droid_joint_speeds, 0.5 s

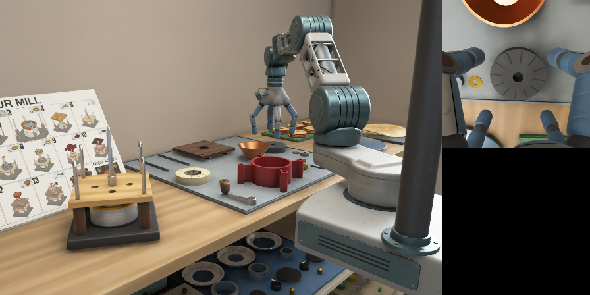R joints 24 10 39 72 -1 69 9, 604 -329 84, 0 1 -100, 74 -67 -1, 114, tips 0 -67 158, 66 0 158, 0 67 157, -67 0 158. Torso joints 586. Base. Camera -265 817 397, 68 -69 -26, -71 -70 0

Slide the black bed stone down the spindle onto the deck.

[0.01, 0.00, 0.04, -0.01, 0.00, -0.03, -0.01, 0.28, 0.000, 0.000, 0.000, 0.000, 0.000, 0.000, 0.000, 0.000, 0.000, 0.000, 0.000, 0.000, 0.000, 0.000, 0.000, 0.000]
